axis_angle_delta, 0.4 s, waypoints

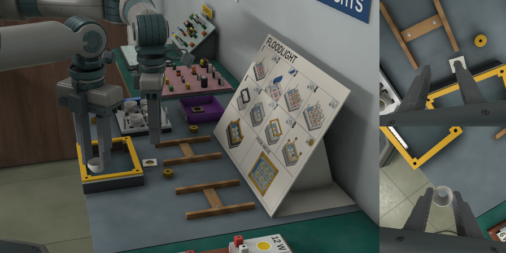R 644 -282 117, 0 0 -100, 97 -25 0, 37. L 687 -42 70, 0 0 -100, 25 -97 0, 44. Base. Camera 1112 -1189 657, -26 87 -42, 96 27 -2

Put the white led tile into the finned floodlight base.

right position: 0.0 0.1 0.0; rotation: -1.00 0.06 0.03 0.1; gripper: 3.4
left position: -0.4 -3.6 -2.7; rotation: 0.01 -0.01 1.00 8.9
base: 0.0 0.0 0.0
